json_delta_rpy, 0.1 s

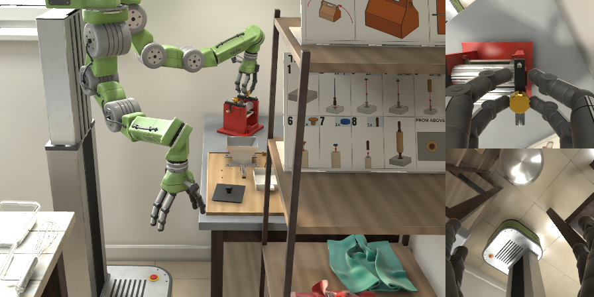R 315 -492 87, 0 0 -100, -76 -65 0, 126, tips 18 -74 147, 18 74 147, -18 74 147, -18 -74 147. L 541 460 171, -12 7 -99, 55 83 -1, 16, tips 18 16 147, 18 -16 146, -18 -18 147, -18 19 147. Base. Camera 429 -1801 869, 1 92 -40, 100 0 2

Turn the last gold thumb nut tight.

{"left": {"position": {"x": 2.9, "y": 1.6, "z": 0.0}, "rotation": {"roll": -0.1, "pitch": 0.1, "yaw": -12.1}}}
